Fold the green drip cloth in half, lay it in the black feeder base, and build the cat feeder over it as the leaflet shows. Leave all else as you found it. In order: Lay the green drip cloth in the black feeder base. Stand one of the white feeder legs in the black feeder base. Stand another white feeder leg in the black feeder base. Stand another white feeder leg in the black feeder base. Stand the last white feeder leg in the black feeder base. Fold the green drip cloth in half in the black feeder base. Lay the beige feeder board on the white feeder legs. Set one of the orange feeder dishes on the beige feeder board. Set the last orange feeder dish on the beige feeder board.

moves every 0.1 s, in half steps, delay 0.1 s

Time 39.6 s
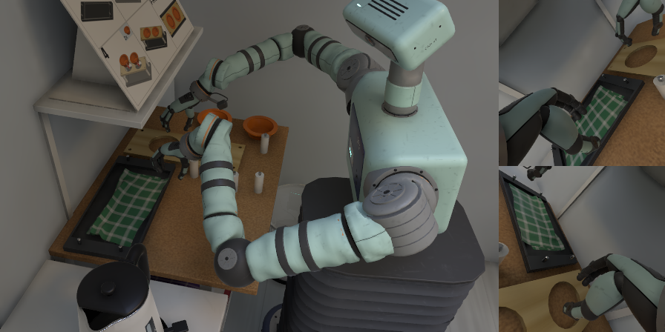C539 R467694526485599499407486466040t513513604i517565605m503566605e555642570 L470685467489599503591511460040t513487604i518435605m504434605e509670387

R602492529502468492500 L582496535496510493500e490480524
R605494514502468492500 L586500538498512492500e487470523
R595496504502472492500 L592510539498512492500e495482530
R584496496502476495500 L592522539497512490500
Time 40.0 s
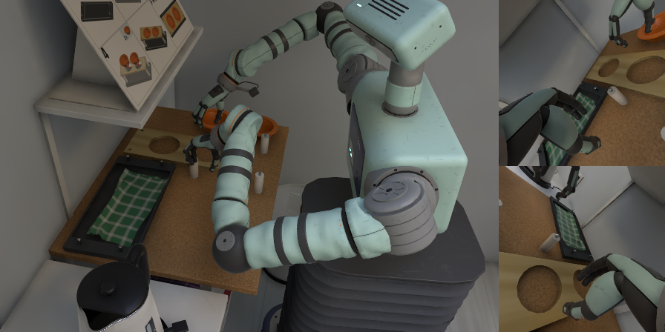C539 R489693532491600498417491445040t513513604i517565605m503566605e572625575 L489686476494600502588506452040t513487604i518435605m504434605e508667392

R589496493501476493500 L589530539497514490500
R597496495502472492500 L577528534498512492500
R602498495502470492500 L547516520500508496500
R603498493502472492500 L518502504
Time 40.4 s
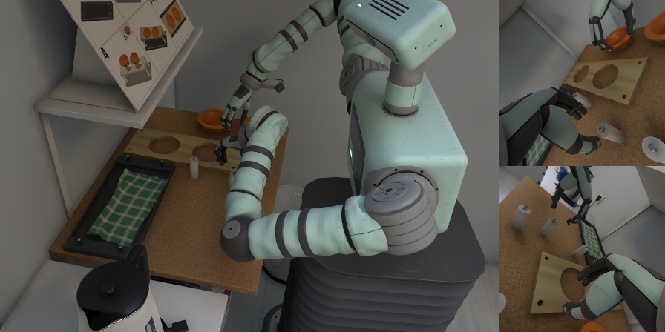C539 R510693531495600499430496429040t513513604i517565605m503566605e581611573 L506692484500600500583500445040t513487604i518435605m504434605e511670400

R591496492501476493500
R574496494502478495500 L501498497
R549498499501486497500
R527498499501492497500
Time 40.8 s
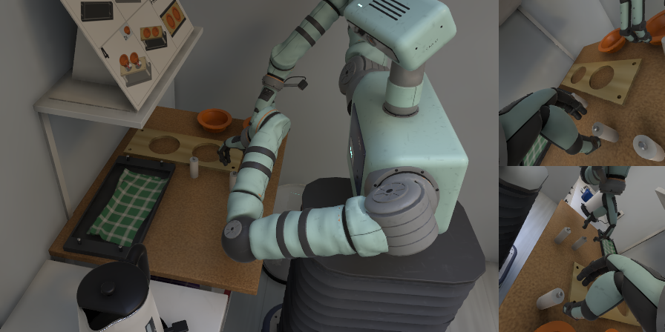C539 R528692530499600500443499418040t513513604i517565605m503566605e588598568 L507693484500600500583500444040t513487604i518435605m504434605e512670401

hold
L501496497
hold
hold
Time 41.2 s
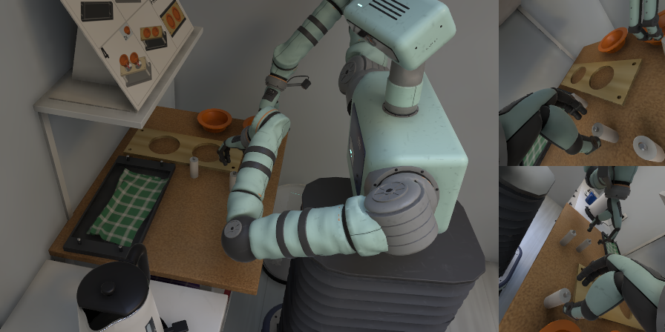C539 R530693530500600500445500417040t513513604i517565605m503566605e589597567 L507693485500600500583500444040t513487604i518435605m504434605e512670401

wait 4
L503496496
hold
L501498497
L501498497
R504502498 L501502497
R504512498 L503512496
